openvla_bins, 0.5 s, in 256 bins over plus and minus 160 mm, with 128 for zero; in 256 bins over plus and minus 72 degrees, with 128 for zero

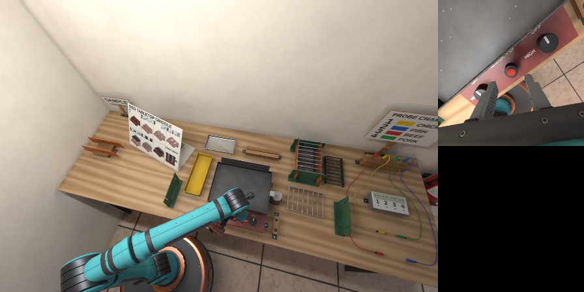R 78 324 925, 7 51 86, 76 53 -38, 45. Base. Camera 1957, -7 -51 -86

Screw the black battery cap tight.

135 87 99 127 118 112 104 128 128 128
